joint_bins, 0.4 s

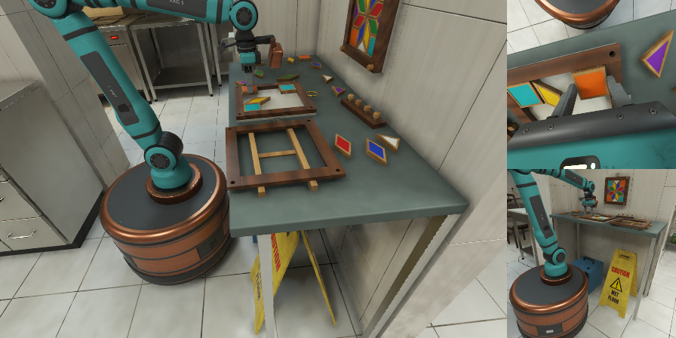R joints 5 -19 124 0 76 -3, 448 -32 899, -1 0 -100, 2 100 0, 56. Camera 396 -921 1232, 4 78 -63, 99 -10 -6

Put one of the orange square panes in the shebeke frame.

128 128 129 127 126 129 165
